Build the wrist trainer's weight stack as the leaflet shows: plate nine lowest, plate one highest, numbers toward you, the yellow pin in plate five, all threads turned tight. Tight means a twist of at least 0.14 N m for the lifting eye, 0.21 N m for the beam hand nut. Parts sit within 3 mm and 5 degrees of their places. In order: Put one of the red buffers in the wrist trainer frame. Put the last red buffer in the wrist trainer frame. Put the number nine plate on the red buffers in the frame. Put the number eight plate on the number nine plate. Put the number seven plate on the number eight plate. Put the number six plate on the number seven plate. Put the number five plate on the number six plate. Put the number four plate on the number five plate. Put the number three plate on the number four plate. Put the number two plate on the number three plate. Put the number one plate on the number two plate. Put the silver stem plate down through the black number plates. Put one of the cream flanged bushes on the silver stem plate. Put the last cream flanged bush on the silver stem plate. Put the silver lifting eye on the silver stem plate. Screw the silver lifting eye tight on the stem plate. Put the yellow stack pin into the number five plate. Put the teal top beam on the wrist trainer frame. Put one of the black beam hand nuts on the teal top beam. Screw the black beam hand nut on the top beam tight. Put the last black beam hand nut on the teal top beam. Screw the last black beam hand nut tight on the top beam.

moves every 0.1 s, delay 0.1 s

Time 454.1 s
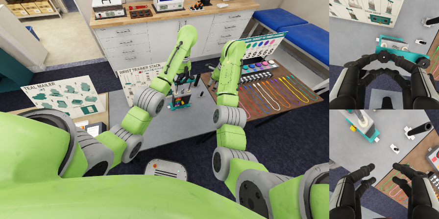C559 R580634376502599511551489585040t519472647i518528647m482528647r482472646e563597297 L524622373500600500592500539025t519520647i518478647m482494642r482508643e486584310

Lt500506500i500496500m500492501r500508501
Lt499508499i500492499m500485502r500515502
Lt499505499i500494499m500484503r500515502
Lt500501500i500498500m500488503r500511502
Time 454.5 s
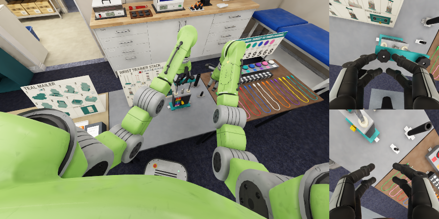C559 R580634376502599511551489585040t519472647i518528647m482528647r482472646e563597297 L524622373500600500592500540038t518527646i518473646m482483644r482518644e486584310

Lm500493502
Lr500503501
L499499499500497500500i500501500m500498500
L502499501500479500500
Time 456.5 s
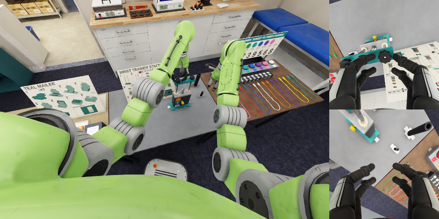C559 R580634376502599511551489585040t519472647i518528647m482528647r482472646e563596297 L521622381500600500402500482038t519527647i518472647m482473646r482526646e485578315

L492499494500445500500e496500497
Re500500502 L493500493500445500500e496501496
L494500493500449500500e497503498
L496499495500467500500
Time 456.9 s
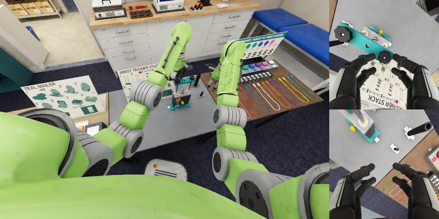C559 R580634376502599511551489585040t519472647i518528647m482528647r482472646e563597297 L518622379500600500443500418038t519527647i518472647m482473646r482526646e483579312

L498499497500487500500
hold
hold
Lt500497500i500503500m500502500r500498500
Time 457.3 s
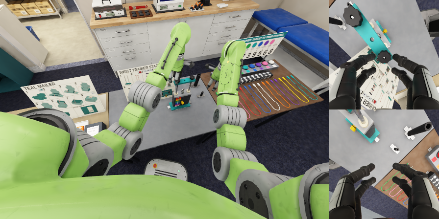C559 R580634376502599511551489585040t519472647i518528647m482528647r482472646e563597297 L518622379500600500461500408038t519527647i518472647m482473646r482526646e482579312

Lt500491500i500508500m500508500r500493500
Lt500488500i500512500m500511500r500489500
Lt500495500i500512500m500511500r500489500
Lt500495498i500507498m500506498r500495498
Lt500483492i500523489m500519491r500482491
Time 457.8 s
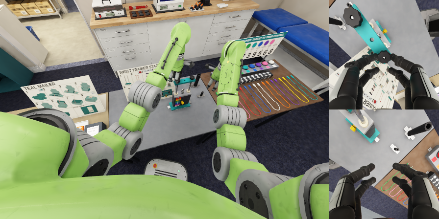C559 R580634376502599511551489585040t519472647i518528647m482528647r482472646e563597297 L518622379500600500460500408024t519520648i518479648m482483646r482517646e483579312

Lt500473486i500536479m500530482r500471482
Lt500470484i500539476m500529481r500471482
Lt499468483i500541475m500525484r500475485
hold
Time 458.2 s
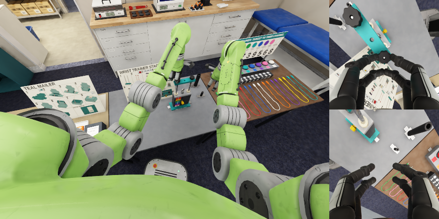C559 R580634376502599511551489585040t519472647i518528647m482528647r482472646e563597297 L518622379500600500461500408021t519518646i518481646m482495640r482505640e483579312

hold
Lt500469484m500524485
L499499499
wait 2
L501499501500517500500
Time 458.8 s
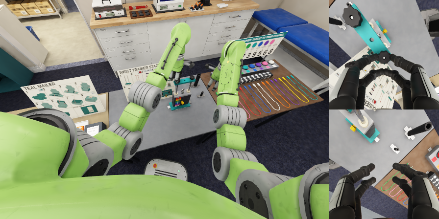C559 R580634376502599511551489585040t519472647i518528647m482528647r482472646e563597297 L518622379500600500461500408021t518518646i518481646m482495641r482505641e483579312

L502499503500533500500
L503499504500542500500
L504499503500542500500
L505499502500542500500
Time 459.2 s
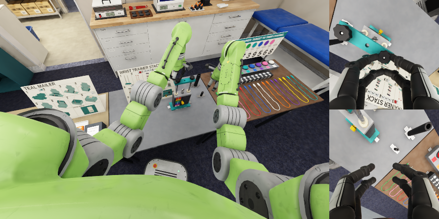C559 R580634376502599511551489585040t519472647i518528647m482528647r482472646e563597297 L519622380500600500425500434021t519518646i518481646m482495641r482505641e484580314

L505499501500542500500e505502507
L506499501500543499500e504500506
L506499500500543499500e504499505
L507499498500543500500e504498503
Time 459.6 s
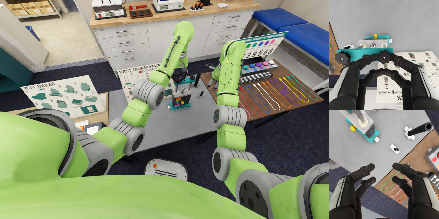C559 R580633376502599511551489585040t519472647i518528647m482528647r482472646e563596297 L522621381500600500400500495021t520518646i518481646m482495641r482505641e486580316

L506499497501541500500e504498502
L505499497500532500500e503499502
L503499499501522499500e502501503
L503499502500516499500
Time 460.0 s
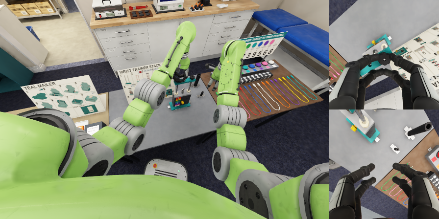C559 R580633377502599512551489585040t519472647i518528647m482528647r482472646e563596298 L523622381500600499407500537018t520517646i518483646m482495641r482505641e487580317

L503499502500515500500
L504499502500514500500
L504499501501516499500e501499502
L505498500501526499500i500539477e501499501
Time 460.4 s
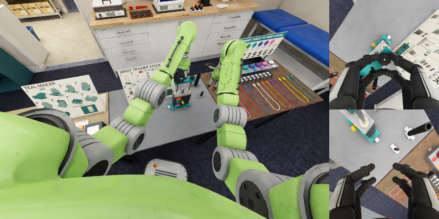C559 R580633377502599512551489585040t519472647i518528647m482528647r482472646e563596299 L524622381500600499416500555018t522517646i518483646m482495641r482505641e488580317

L500500501500497500500e500501502
L501500503
hold
Lt498476486m500524485r500477486
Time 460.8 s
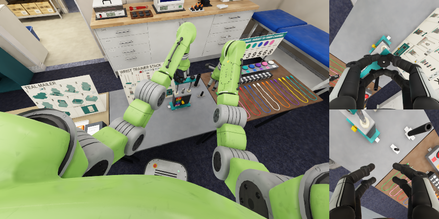C559 R580633377502599512551489585040t519472647i518528647m482528647r482472646e564596299 L524622380499600499417500556012t520512645i518485645m482495641r482505641e488581317

hold
Lt499494496i500517492m500501502r500500502
Lt500516499i500492499m500485505r500515505
Lt500513498i500493498
Lt500514498i500493498m500487503r500513503
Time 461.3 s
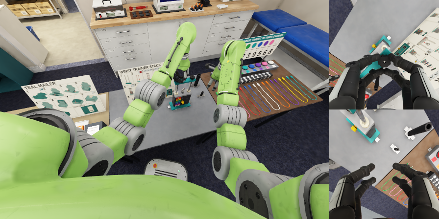C559 R580633377502599512551489585040t519472647i518528647m482528647r482472646e564596299 L524622380500600499417500556023t520521644i518482644m482488644r482512644e488581317

Lt500517499i500490500m500487502r500513502
Lt499509502i500485502m500488501r500513501
Lt499502503i500489503m500488500r500512500
Lt499497503m500491500r500509500
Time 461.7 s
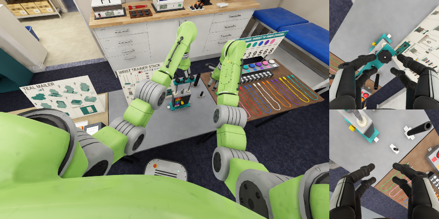C560 R579634376502599511551489585040t519472647i518528647m482528647r482472646e562596296 L524622380500600499417500555050t520537644i518471644m482474647r482526647e487581315

Lr500505500
Li500500501
hold
hold
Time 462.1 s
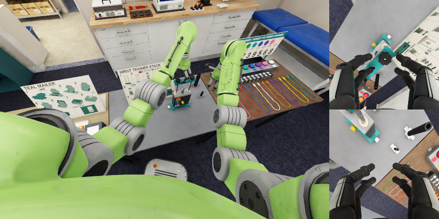C559 R580633376502599511551489585040t519472647i518528647m482528647r482472646e563596298 L524622380500600499417500555053t519534646i518465646m482466647r482534646e487581316

hold
hold
hold
hold
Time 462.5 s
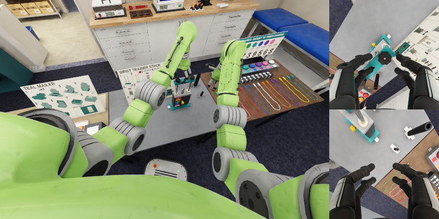C559 R580634376502599511551489585040t519472647i518528647m482528647r482472646e563596297 L524622380500600499417500555053t519534647i518466647m482466647r482534646e487581315

L498500498
hold
L499499498
hold
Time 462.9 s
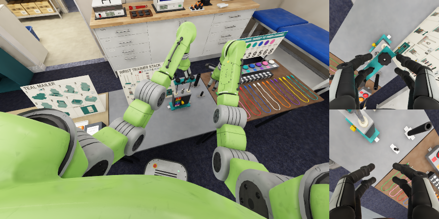C559 R580634376502599511551489585040t519472647i518528647m482528647r482472646e563596297 L524622380500600499417500555053t519534647i518466647m482466647r482534646e487581315

hold
L500498500
L501497501501501500500
hold
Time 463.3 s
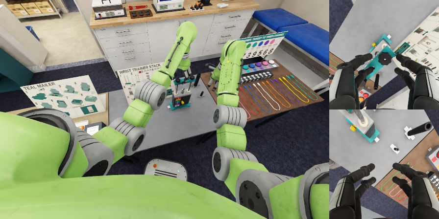C559 R580634376502599511551489585040t519472647i518528647m482528647r482472646e563596297 L524622380500600499417500555053t519534647i518466647m482466647r482534646e487581316

hold
L499499499
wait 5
L499499499
hold
hold
hold
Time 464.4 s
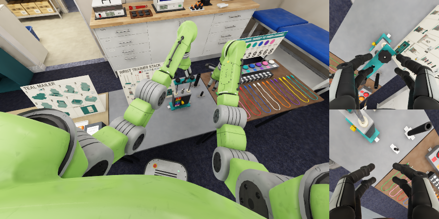C559 R580634376502599511551489585040t519472647i518528647m482528647r482472646e563596297 L524621381500600500417500556053t519534647i518466647m482466647r482534646e487581316

Lt500495500i500505500m500505500r500495500
hold
Lt500495500i500505500m500505500r500495500
Lt500499500i500502500m500502500r500498500
Lt500493499i500511498m500511498r500490498
Lt500498500i500502500m500502500r500498500
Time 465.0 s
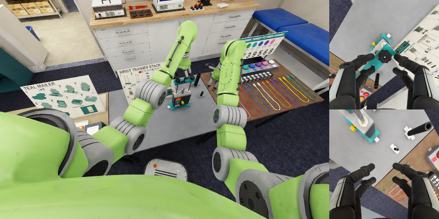C559 R580634376502599511551489585040t519472647i518528647m482528647r482472646e563596297 L524621380500600500417500556042t519529647i518471647m482471647r482529647e487581316

Lt500495499i500507499m500507499r500493499
Lt500502501i500497501m500497501r500502501
hold
hold
L498499499500490500500r500502500
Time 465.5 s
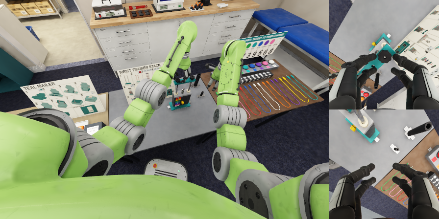C559 R580634376502599511551489585040t519472647i518528647m482528647r482472646e563596297 L524621380500600500417500556037t519527647i518474647m482474647r482526646e487581316

L495499500500471500500
L493499501500456500500
L491500500500451500500
L491499499500451500500e495495499
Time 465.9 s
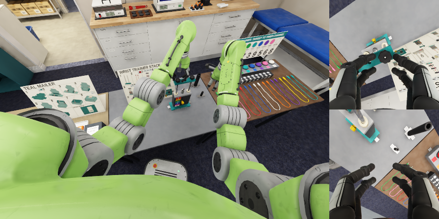C559 R580634376502599511551489585040t519472647i518528647m482528647r482472646e563596297 L523621381499600500401499515038t519527647i518473647m482473647r482527646e486578316

L491499497500451500500e495501499
L492499496500451500500e496503500
L493499495500451500500e496503499
L493500494500451500500e496504497
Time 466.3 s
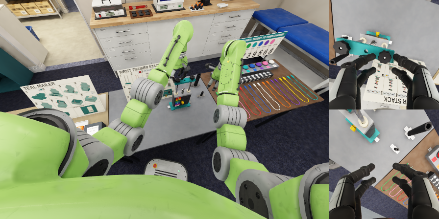C559 R580633376502599511551489585040t519472647i518528647m482528647r482472646e563596297 L520621381500600500415500448038t519527647i518473647m482473647r482527646e484577314

L494500493500451500500e496502497
L496499494500461500500e497501498
L498499496500480500500e499500500
Le500500502
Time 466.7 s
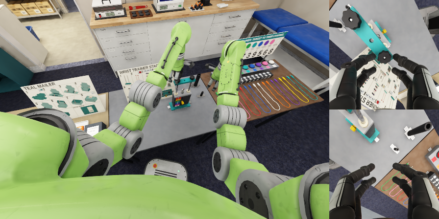C559 R580634376502599511551489585040t519472647i518528647m482528647r482472646e563597297 L518622379500600500460500408038t519527647i518473647m482473647r482527646e483579312

hold
hold
Lt500493500i500506500m500506500r500495500
L499499498t500488500i500512500m500512500r500489500
Lt500487500i500513500m500513500r500488501
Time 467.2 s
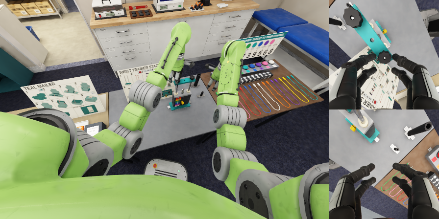C559 R580634376502599511551489585040t519472647i518528647m482528647r482472646e563597297 L518622379500600500460500408031t519523647i518476647m482476647r482525646e483579312

Lt500499499i500506499m500506499r500494500
L499499499i500501499m500504500r500495500
Lt500485494i500518493m500514494r500487494
Lt500474490i500532485m500527486r500474486
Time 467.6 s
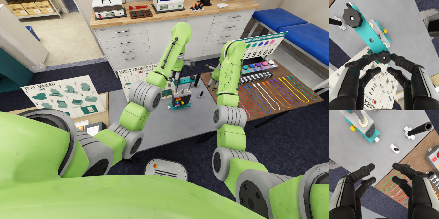C559 R580634376502599511551489585040t519472647i518528647m482528647r482472646e563597297 L518622379500600500460500408026t519521647i518480647m482486647r482515647e483579312

Lt500466483i500543475m500535477r500465477
Lm500527482r500472482
Lt500469485i500541477m500525484r500475485
L500499499t500471486i500540478m500523485r500477486
Li500538479m500522486r500478487
Lt500472487i500537480m500521487r500479488
Lt500473487i500537481m500521488
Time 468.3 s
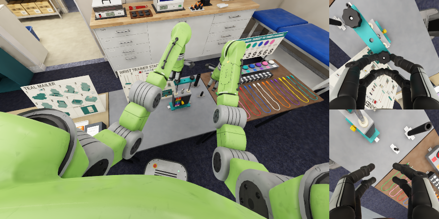C559 R580634376502599511551489585040t519472647i518528647m482528647r482472646e563597297 L518622378500600500460500408022t518518647i518481647m482496642r482506642e483579312

Li500536481m500520488r500480488
Lt500474488i500536482r500480489
Lm500520489
L500499500500508500500i500535482
L501499502500524500500
L503499504500537500500
L504499504500542500500
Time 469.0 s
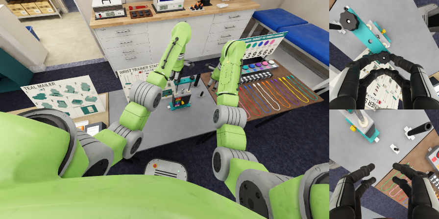C559 R580634376502599511551489585040t519472647i518528647m482528647r482472646e563597297 L518622379500600500441499419021t519518647i518481647m482496642r482506642e484580314

L504499503500542499500t499475489i500534483m500518489r500481490
L505500502500543499500
Re500500502 L503499504501542500500i500530485m500518490r500482490e504499505
L503499504501542500500t498477490i500528486m500517491r500483491e504497505
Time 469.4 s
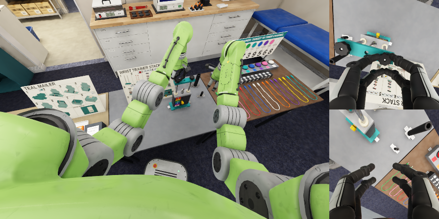C559 R580634376502599512551489585040t519472647i518528647m482528647r482472646e562597298 L521622381500600499409500459017t520518647i518484646m482496642r482506643e485581316

L503499504501542500500i500526487m500516491r500484491e504498504
L503499505501542500500t497479491i500524488m500515492r500485492e504499505
L504499506501543499500t497482492i500520490m500513493r500487493e503498504
L505499506501543499500t496486494i500518492m500510495r500490495e503497503
